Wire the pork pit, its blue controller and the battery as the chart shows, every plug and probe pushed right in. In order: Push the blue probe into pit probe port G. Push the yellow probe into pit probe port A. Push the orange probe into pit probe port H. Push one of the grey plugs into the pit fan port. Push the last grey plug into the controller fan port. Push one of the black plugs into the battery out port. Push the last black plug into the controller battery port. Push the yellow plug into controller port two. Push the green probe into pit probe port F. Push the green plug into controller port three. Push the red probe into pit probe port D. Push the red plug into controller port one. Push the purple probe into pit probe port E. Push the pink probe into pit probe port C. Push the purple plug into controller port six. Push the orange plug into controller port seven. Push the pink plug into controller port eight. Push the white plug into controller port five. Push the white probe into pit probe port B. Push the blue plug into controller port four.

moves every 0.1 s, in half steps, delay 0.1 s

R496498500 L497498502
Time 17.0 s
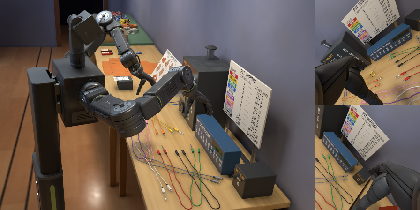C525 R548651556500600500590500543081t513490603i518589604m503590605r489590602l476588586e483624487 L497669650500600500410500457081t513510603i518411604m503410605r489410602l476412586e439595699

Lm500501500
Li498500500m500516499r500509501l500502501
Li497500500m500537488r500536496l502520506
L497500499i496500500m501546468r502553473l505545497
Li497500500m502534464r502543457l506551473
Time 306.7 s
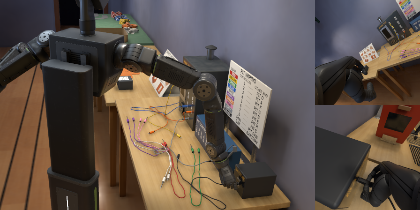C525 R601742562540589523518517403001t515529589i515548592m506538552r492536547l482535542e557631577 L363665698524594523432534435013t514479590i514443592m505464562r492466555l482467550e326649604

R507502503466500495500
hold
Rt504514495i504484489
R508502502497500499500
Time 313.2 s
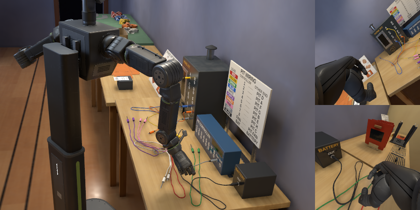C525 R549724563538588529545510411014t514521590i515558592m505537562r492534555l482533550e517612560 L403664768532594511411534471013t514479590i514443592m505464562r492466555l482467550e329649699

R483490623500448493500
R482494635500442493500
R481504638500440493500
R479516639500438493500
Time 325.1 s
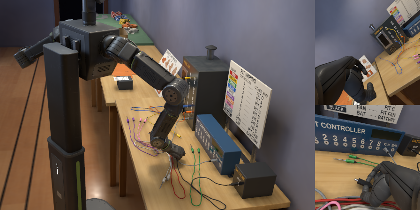C525 R541746624511586549598501478002t515527591i516546592m505538553r492536547l481535543e528641587 L404665768532594510411534471013t514479590i514443592m505464562r492466555l482467550e329649699

R496452493510524508500
R499436487513532511500
R504428479514538512500
R520424467518546515500
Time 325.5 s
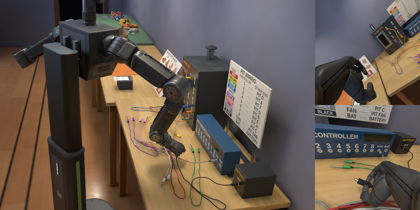C525 R541737623515584553592507463002t515527591i516546592m505538553r492536547l481535543e528633580 L404665768532594510411534471013t514479590i514443592m505464562r492466555l482467550e329649699

R539426456520552518500
R565438442520556518500
R585456432520556518500
R600478425517554516500
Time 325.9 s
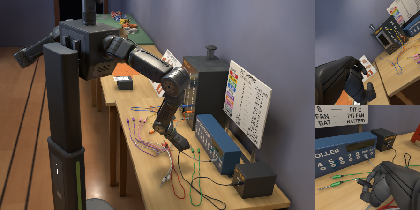C525 R550726614523580556576522438002t515527591i516546592m505538553r492536547l481535543e525622571 L403665768532594510411534471013t514479590i514443592m505464562r492466555l482467550e329649699

R608498423513554513500
R609518425508554514500
R604536432507556515500
R588558444505558516500
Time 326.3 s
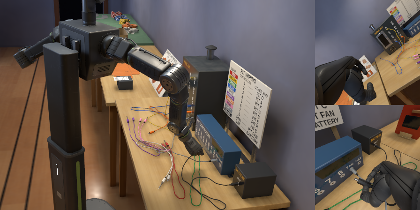C525 R568728602533578553551532420002t515527591i516546592m505538553r492536547l481535543e525621570 L403664768532594510411534471013t514479590i514443592m505464562r492466555l482467550e329649699

R569572456504556514500e536552571
R546572472503546512500
R528558485501534509500
R511536495
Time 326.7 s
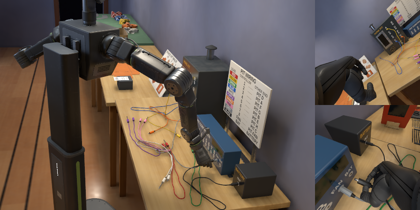C525 R578739596540580545525538411002t515527591i516546592m505538553r492536547l481535543e530628581 L404665768532594510410534471013t514479590i514443592m505464562r492466555l482467550e329649699

R502518499498510501500
hold
hold
hold
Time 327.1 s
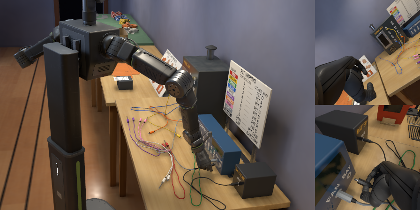C525 R578742596542580543521537410002t515527591i516546592m505538553r492536547l481535543e530631583 L404665768532594510411534471013t514479590i514443592m505464562r492466555l482467550e329649699

hold
hold
hold
R497498499
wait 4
R504502500499504503500
R511506503500510504500
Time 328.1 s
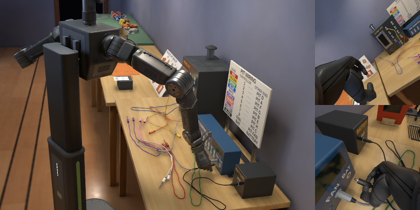C525 R578742596542580542521537409002t515527591i516546592m505538553r492536547l481535543e531631583 L404665768532594510410534471013t514479590i514443592m505464562r492466555l482467550e329649699

R516508504499514505500
R518508506499514505500
R514504503
hold
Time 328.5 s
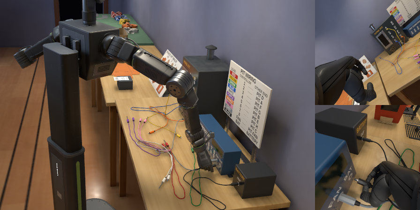C525 R581743596542582539513537408002t515527591i516546592m505538553r492536547l481535543e532632587 L404665768532594510410534471013t514479590i514443592m505464562r492466555l482467550e329649699

R502500499500502500500
hold
hold
hold
R500498500498504501500
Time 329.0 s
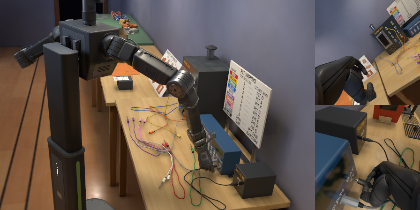C525 R581743596542582539512537408002t515527591i516546592m505538553r492536547l481535543e532632587 L404665768532594510410534471013t514479590i514443592m505464562r492466555l482467550e329649699

R503498501498506501500
R507498500498508501500
R508498502498506501500
R508498502
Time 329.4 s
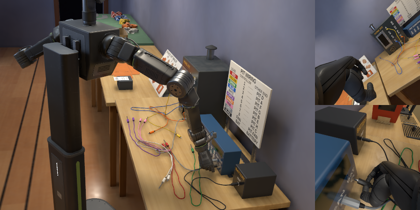C525 R582743596543583537509536407002t515527591i516546592m505538553r492536547l481535543e532633589 L404665768532594510410534471013t514479590i514443592m505464562r492466555l482467550e329649699

R505500501
R504500500
hold
hold
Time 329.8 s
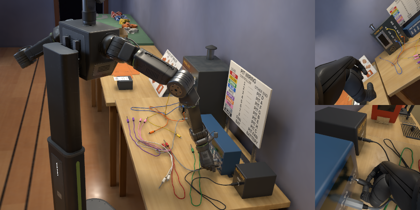C525 R583743596543583536508536407002t514527591i516546592m505538553r492536547l481535543e533633589 L403665768532594510411534471013t514479590i514443592m505464562r492466555l482467550e329649699

hold
R502498499505500501500
R502494496516500504500
R502492496
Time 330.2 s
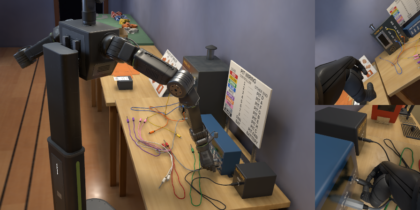C525 R583743596543582537508537408002t514527591i516546592m505538553r492536547l481535543e532633589 L403665768532594510411534471013t514479590i514443592m505464562r492466555l482467550e329649699

R502494496500500500500
R502496499482500497500
R503498501470500493500
hold
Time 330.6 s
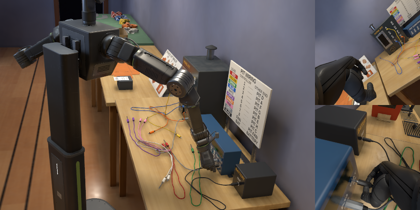C525 R584743596543583536508536407002t513527591i516546592m505538553r492536547l481535543e533632589 L403664768532594511411534471013t514479590i514443592m505464562r492466555l482467550e329649699

R503498501497500499500
R503498501513500502500
hold
hold
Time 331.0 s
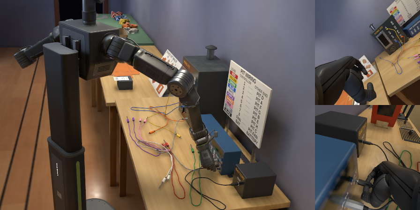C525 R584743596543584534508534406002t513527591i516546592m505538553r492536547l481535543e533633589 L403665768532594510411534471013t514479590i514443592m505464562r492466555l482467550e329649699

hold
hold
R503498501498500501500
R505494501486500497500
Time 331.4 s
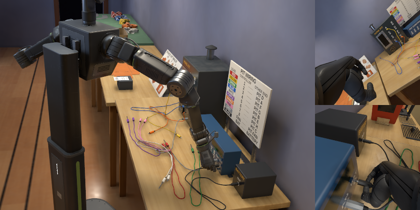C525 R584743596543583535508536407002t513527591i516546592m505538553r492536547l481535543e533632589 L403665768532594510411534471013t514479590i514443592m505464562r492466555l482467550e329649699

R507490503471500494500
R507490503459500490500
R506492506459502490500
R508496505482502494500
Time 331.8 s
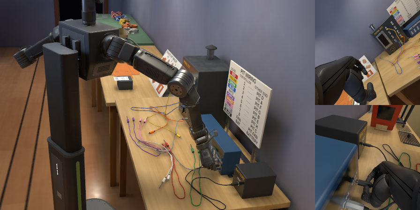C525 R584742595546586522509521403002t513527591i516546592m505538553r492536547l481535543e534634594 L403664768532594511411534471013t514479590i514443592m505464562r492466555l482467550e329649699

R508500502510500501500
R507502500533500508500
R507502500543500509500
R507502500548500510500
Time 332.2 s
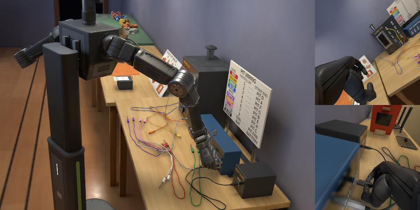C525 R585742596545585526508525403002t512527591i516546592m505538553r492536547l481535543e533633591 L403665768532594510411534471013t514479590i514443592m505464562r492466555l482467550e329649699

R508500502545500508500
R508498502519500505500t506518490m500500499
R509496504489500497500
R508496505467500492500
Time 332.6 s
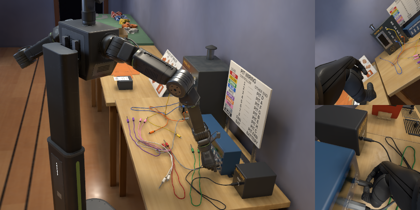C525 R585742596542581542507543410002t512528591i516546592m505538553r492536547l481535543e532632588 L403664768532594511411534471013t514479590i514443592m505464562r492466555l482467550e329649699

R508496505459500490500
R508496505468500494500
R509498504481500495500
hold
